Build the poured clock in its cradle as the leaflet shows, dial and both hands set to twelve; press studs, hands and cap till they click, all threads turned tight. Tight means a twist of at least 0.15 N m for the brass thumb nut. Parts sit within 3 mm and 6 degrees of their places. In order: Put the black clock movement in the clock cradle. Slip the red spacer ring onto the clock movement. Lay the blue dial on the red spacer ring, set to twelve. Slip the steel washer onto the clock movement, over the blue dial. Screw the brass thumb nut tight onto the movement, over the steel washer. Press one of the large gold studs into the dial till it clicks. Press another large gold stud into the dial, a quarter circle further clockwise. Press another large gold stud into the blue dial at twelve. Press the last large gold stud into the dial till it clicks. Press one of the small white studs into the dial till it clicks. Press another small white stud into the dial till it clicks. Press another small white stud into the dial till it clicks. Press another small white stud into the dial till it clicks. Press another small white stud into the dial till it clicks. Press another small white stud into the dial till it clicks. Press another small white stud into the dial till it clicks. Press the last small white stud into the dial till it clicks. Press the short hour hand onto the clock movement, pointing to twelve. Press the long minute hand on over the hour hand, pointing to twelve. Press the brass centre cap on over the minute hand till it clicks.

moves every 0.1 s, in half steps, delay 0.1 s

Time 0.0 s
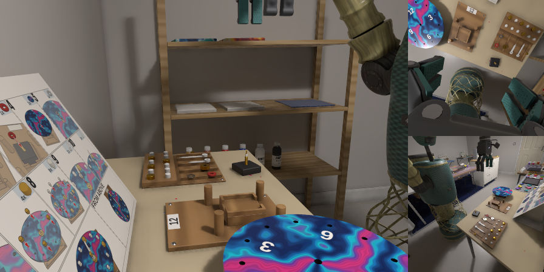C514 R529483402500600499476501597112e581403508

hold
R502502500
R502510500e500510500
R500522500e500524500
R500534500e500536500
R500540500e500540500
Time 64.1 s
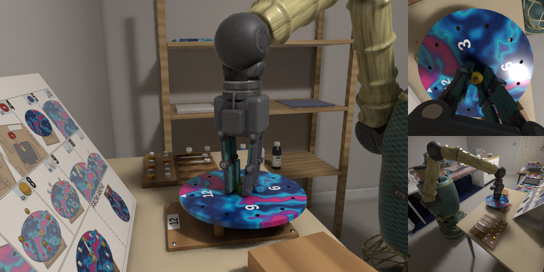C514 R516552375500600499589500455020e599454451

R499504502502500500510
R499504502502500500509
hold
hold
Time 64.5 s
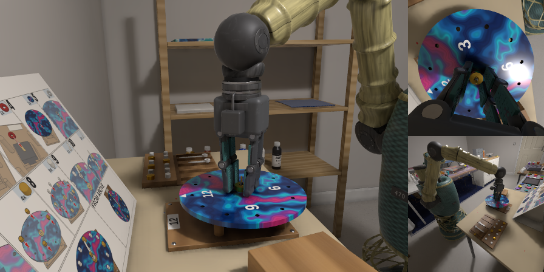C514 R516552375500600500589500454030e599454451

R501500498500496500500
R501498498500484500500
R501494496500464500500
R501494496500434500500
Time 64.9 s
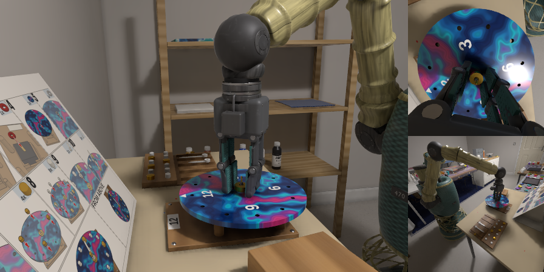C514 R516552375500600500591500459029e599454451

R500498498500410500500e447504554
R500500500500398498500
R500500500500396498500
R502500500500396498500e439518555
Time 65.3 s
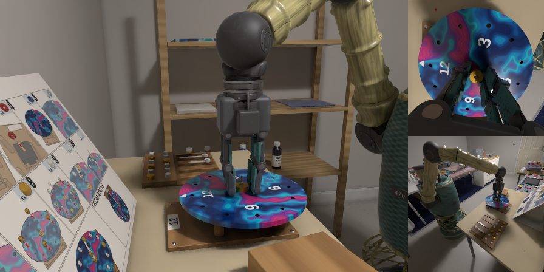C514 R516551374500600501598500519029e589455461

R502500500500396498500
R498500500500396498500e438528551
R501500498500396498500
R500500500500396498500e441534545
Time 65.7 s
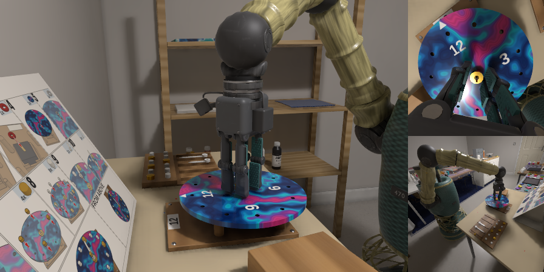C514 R516551374500600500557500582029e576460472

R500500500500396498500
R500500500500396498500e445538537
R501500498500396498500
R500500500500396498500e450542530
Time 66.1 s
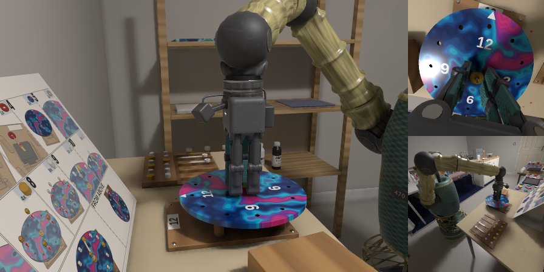C514 R516551374500600500482500598029e564467481

R500500500500396500500
R500500500500396500500e455544525
R501500498500396498500
R500502498500396498500e459546518
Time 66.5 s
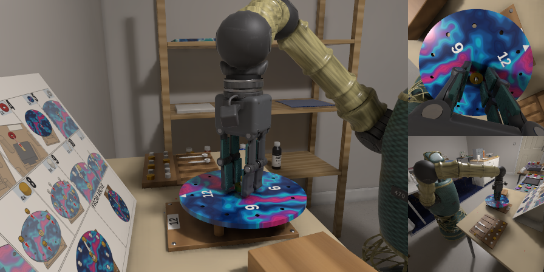C514 R516551374499600500418499557029e554476487

R500500500500396500500
R502500500500396500500e464544515
R502500500500396498500
R500502500501396498500e467544508
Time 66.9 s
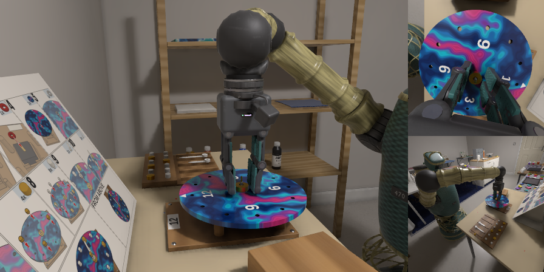C514 R516551374499600500402499482029e546486490

R500498500500396500500
R500500498500396500500e473542506
R500500500500396500500
R500502500502396500500e476542502
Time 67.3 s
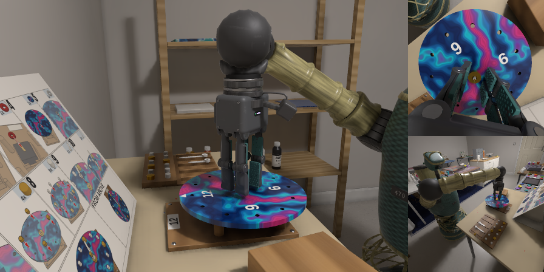C514 R516551374500600500443500418029e540494492

R502500500500396500500
R501500498500394498500e478540501
R500500500501402498500
R500500500500440500500
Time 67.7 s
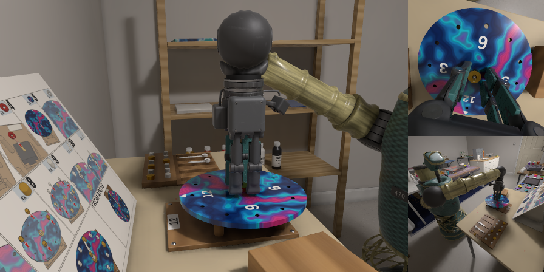C514 R516551374500600500518500402029e535503493

R502500500500478500500
hold
hold
R499502502
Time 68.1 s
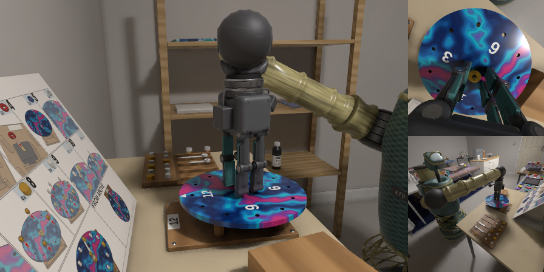C514 R516551374500600500544500410029e534505492

R499504504500500500487
hold
hold
hold
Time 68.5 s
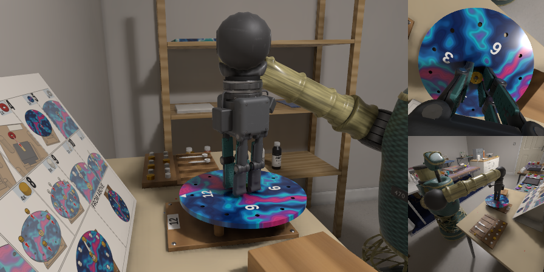C514 R516552375500600500544500410021e533505493

R500500500500504500500e498506500
R500502500500518500500e500502500
R500504500500536500500
R500506500500564502500e510480500
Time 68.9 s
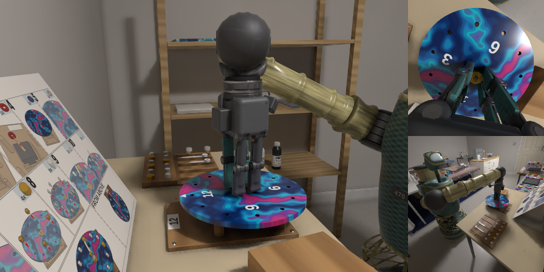C514 R516552375500600500535500406021e533506493

R500506500500590502500
R500506500500604500500e518464498
R500506500500606500500
R500506500500606502500e521464495
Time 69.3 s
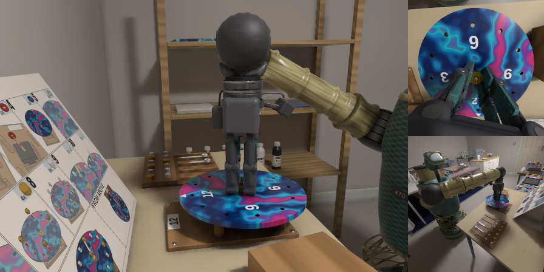C514 R516552375500600500470500404021e536500493

R500506500502606501500
R500506500502606500500e526460490
R500506500500606502500
R500506500500606502500e530460489
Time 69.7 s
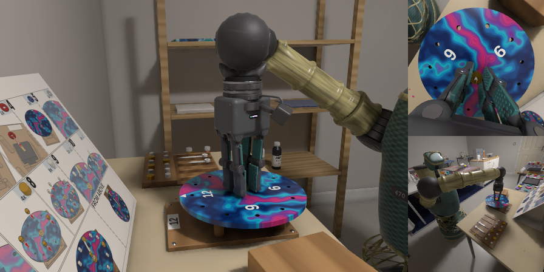C514 R516552375500600500412500453021e542491492

R500506500500606502500
R498506500500606500500e533460484
R500504500500606500500
R498504500502606501500e538458479
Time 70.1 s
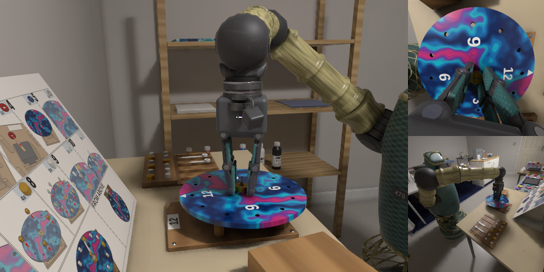C514 R516552375500600499405501530021e549482490

R500504500502606501500
R500504500502606501500e543458473
R500504500500606502500
R498504500500604502500
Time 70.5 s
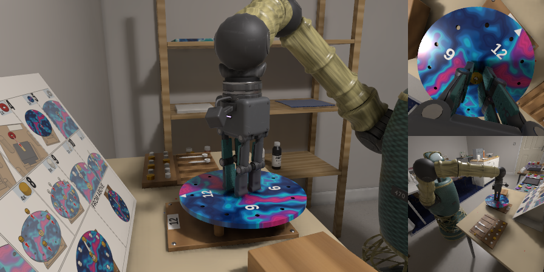C514 R516552375500600500453500589020e557473485

R498504500502606501500e551460465
R500504500502606501500
R500504500502604501500e556464458
R500504500502604501500
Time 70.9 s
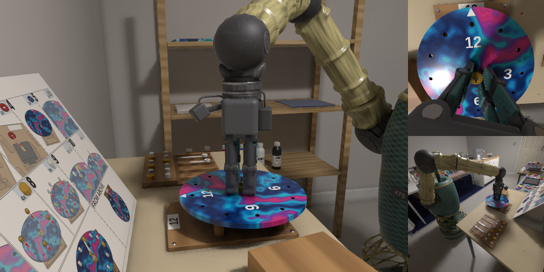C514 R516552375501600500530500595020e568464478

R499504502502606501500e559470453
R500504502502604501500
R500504502502604501500e561478447
R500504500503604503500
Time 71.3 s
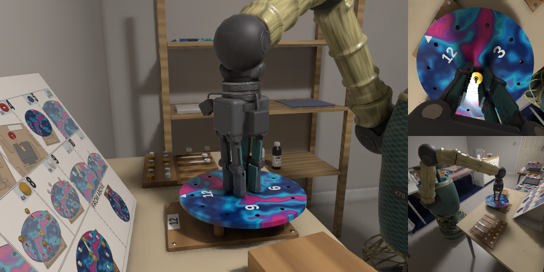C514 R516552375501600499588499547020e580458469

R499504502503606503500e564484440
R499504502502606501500
R499504502500598502500
R499504502502560501500
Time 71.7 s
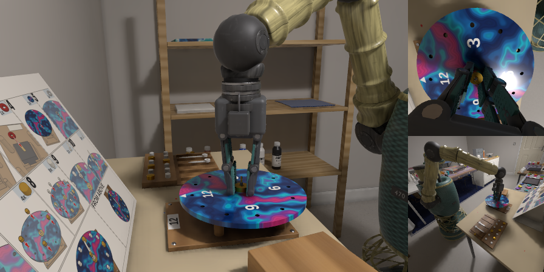C514 R516552375501600499596499471020e593455457

R500504502502522501500
hold
hold
R499504502502498501510
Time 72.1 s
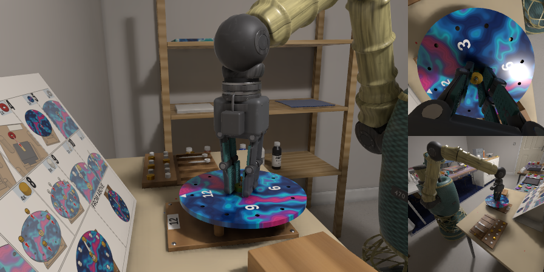C514 R516552375500600499589500454020e599454451

R499504502502498500509
hold
hold
R502500500500496502500e497500505
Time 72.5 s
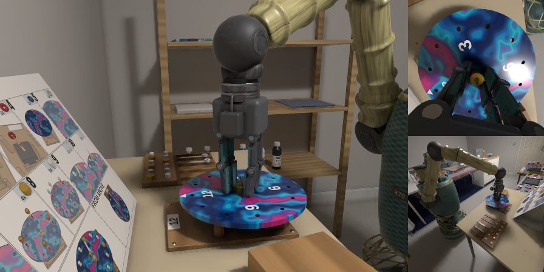C514 R516553375500600500589500454029e598454451

R501498498500484500500e491500512
R503494495500464500500
R501494496500434500500e464502537
R501496498500408498500
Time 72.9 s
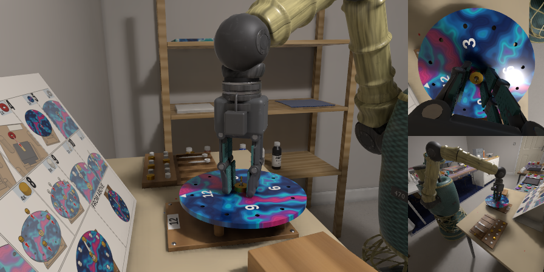C514 R516552374500600500596500472030e597454454

R498500500500396498500e436512560
R500500498500394500500
R502500500500394498500e437520556
R502500500500394498500
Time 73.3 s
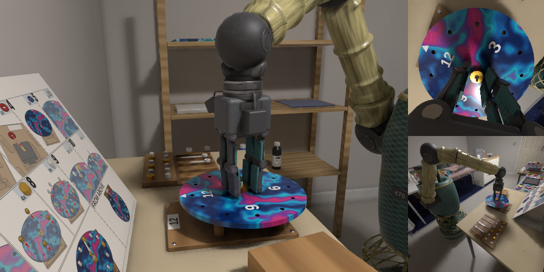C514 R516552374499600500588500547030e585457465

R500500500500394498500e440530549
R501498498500394498500
R500500500500394498500e440536543
R500500500500394498500
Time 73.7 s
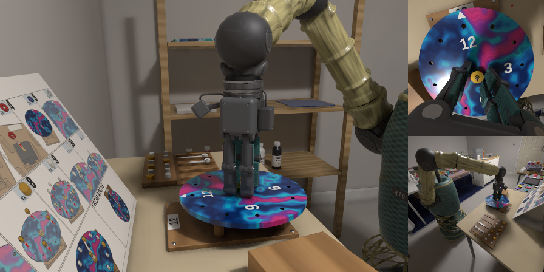C514 R516551374500600500528500596030e572463475

R500500500500394500500e445540536
R500500498500394500500
R500500500500394498500e449544528
R502500500500396498500
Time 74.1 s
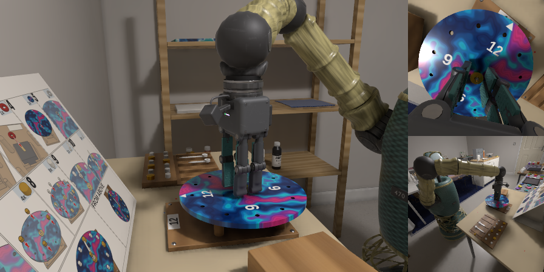C514 R516552374499600500451499587030e560471483

R500500500500396498500e456544523
R501500498500394500500
R500502500500394500500e461546517
R502500500500394498500
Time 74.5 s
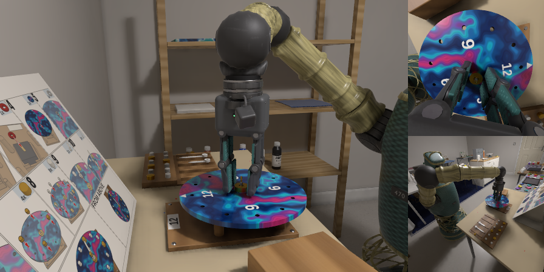C514 R516551374499600500403500526030e551480488

R500500500500394498500e464546513
R500500498500394500500
R500500498500394500500e469544507
R500500500500394500500
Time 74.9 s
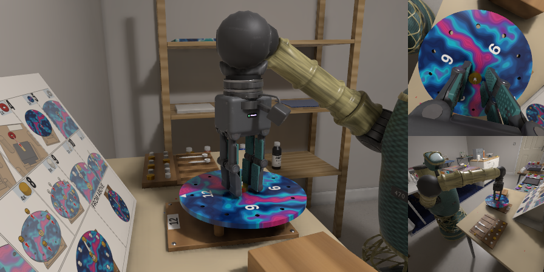C514 R516551374500600500414500449030e543489491

R500502502502394500500e472542504
R502500500502394500500
R500500498500394498500e476542502
R500500500500396498500
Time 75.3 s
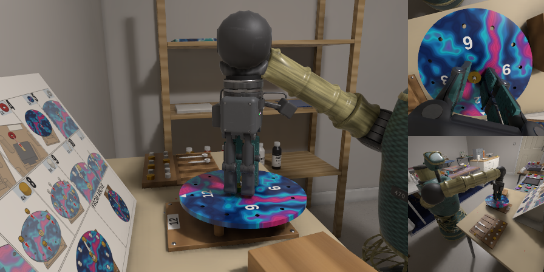C514 R516552374500600500476500403030e537498492

R500502500500394500500e480540501
R501500498500400500500
R500500500500438500500
R500498500500480500500
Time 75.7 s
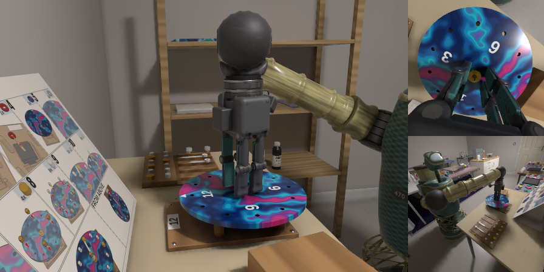C514 R516552374500600500548500412030e533506492

R502498500
R500500500500500500500
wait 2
R500502500
R500504502500500500487e495508503
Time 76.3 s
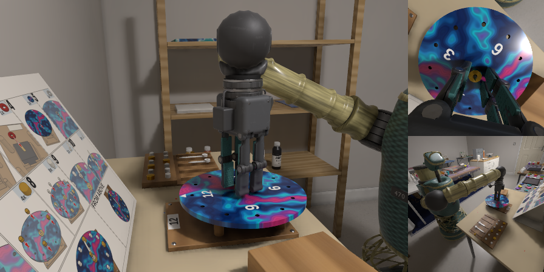C514 R516552374500600500551500414030e533507493

hold
R500502502
hold
R500500500500504500500
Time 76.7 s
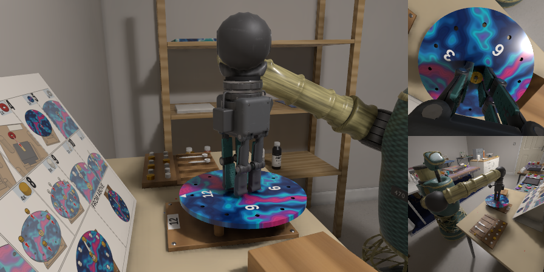C514 R516552375500600500551500414021e532508493

R500504500500516500495
R500506500500534500500
R500506500500566500500e510482500
R500506500502594500500
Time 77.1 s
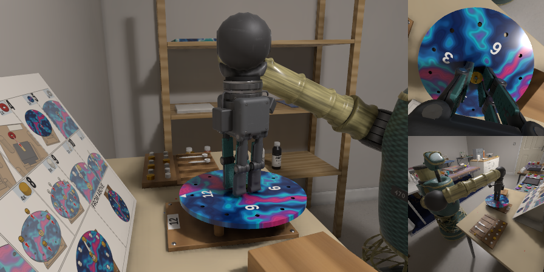C514 R516552375500600500540500408021e533506493

R500506500502606500500e518466498
R500506500500608502500
R500506500500608502500e522462497
R500504500502608501500
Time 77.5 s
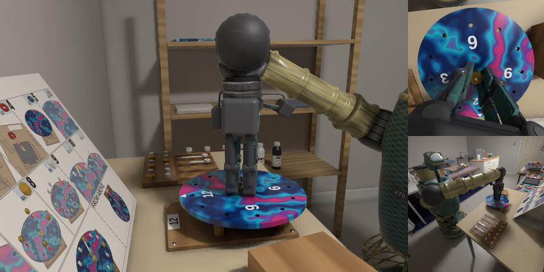C514 R516552375500600500467500406021e537499493

R500504500500610500500e525462492
R500504500500608502500
R500504500500608502500e528460489
R500504500500608502500
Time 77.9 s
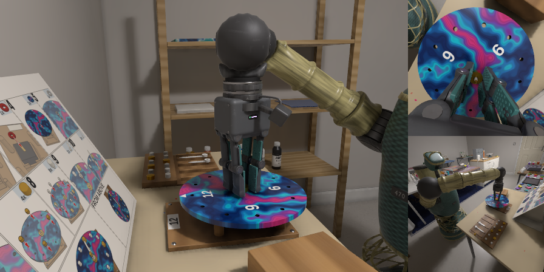C514 R516552375500600500409500459021e543490492

R500504500500608500500e534458486
R500504500500608500500
R500504500500608500500e537458481
R500504500502606501500
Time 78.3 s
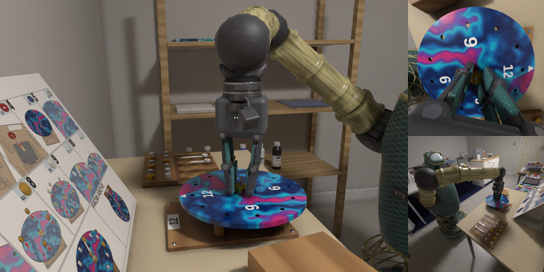C514 R516552375500600500407500538021e550481489

R500504500502608501500e543456473
R500504500502608501500
R498504500500606502500e548458470
R500504500500606502500
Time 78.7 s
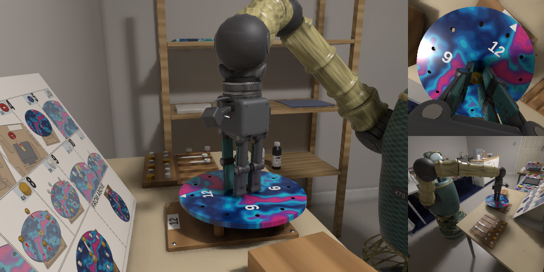C514 R516552375501600500463500593021e559471484

R500506500500608502500e555460463
R500506500502608501500
R498506500502608501500e557466456
R499504502502608501500
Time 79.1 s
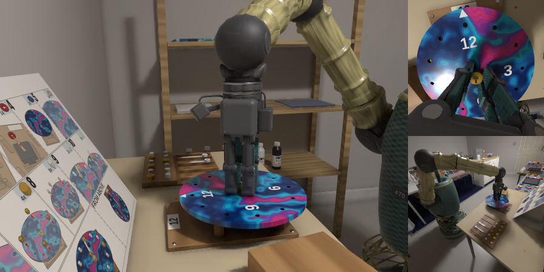C514 R516552375500600500541500591021e571463476

R499504502502608501500e562472449
R499504502502610501500
R499502502502610501500e564480442
R499502502503602503500
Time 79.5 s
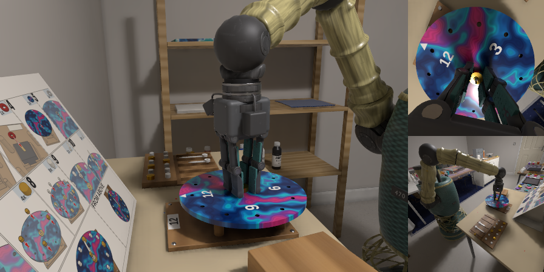C514 R516553375501600499594499533022e583457466

R499502502502564501500
R499504502502524501500
hold
hold
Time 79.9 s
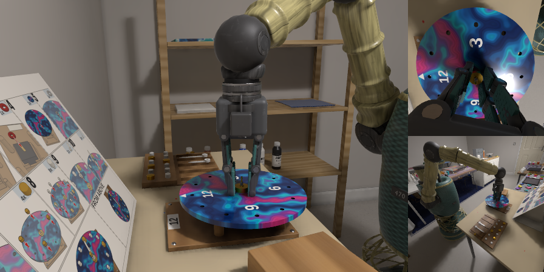C514 R516553375500600500599500485022e592455458

R499502502500540500500e520498479
R499502502500576502500e539498458
R499502502502558501500
R499502502502522501500
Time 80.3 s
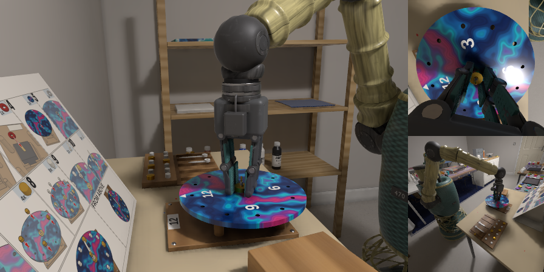C514 R516553375500600499591499458021e596454454

R499502502
hold
R499502502502500500511
hold
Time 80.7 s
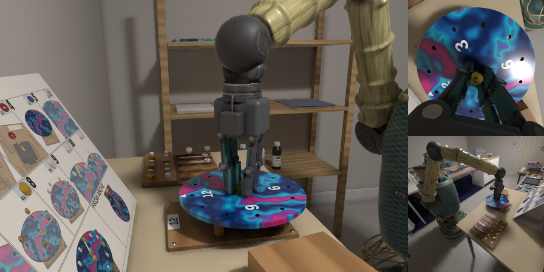C514 R516553375500600499586500449021e598454452

hold
hold
hold
R502498500
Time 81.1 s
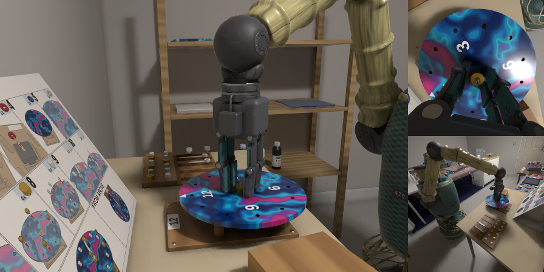C514 R516553375500600500586500448032e598454452

R502490500
R501476498
R502464500500504500496
R497462503500532500500
